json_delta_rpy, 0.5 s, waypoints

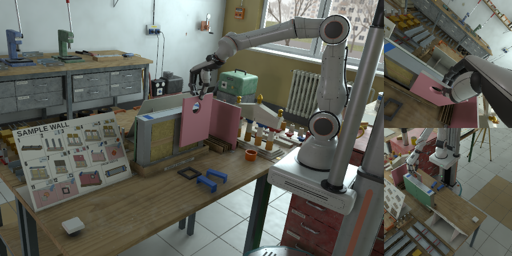R 632 87 336, 0 0 -100, 99 -10 0, 7, tips 21 52 176, 34 80 178, 9 80 178, -15 61 79, -31 60 72. Base. Camera -251 1315 759, 55 -75 -36, -78 -62 9

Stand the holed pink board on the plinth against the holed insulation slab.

{"arm": {"position": {"x": 1.0, "y": -0.6, "z": -20.1}, "rotation": {"roll": 0.0, "pitch": -0.3, "yaw": -0.2}, "grip": 0.00, "thumb": {"thumb_x": 3.0, "thumb_y": 23.3, "thumb_z": -8.4}, "index": {"index_x": -2.5, "index_y": -11.7, "index_z": -4.3}, "middle": {"middle_x": -0.8, "middle_y": -10.9, "middle_z": -5.1}, "ring": {"ring_x": -0.3, "ring_y": 0.5, "ring_z": -0.4}, "little": {"little_x": 1.0, "little_y": -1.0, "little_z": 0.5}}, "base": {"forward": 0.0, "left": -0.1, "turn_left": 0.0}}
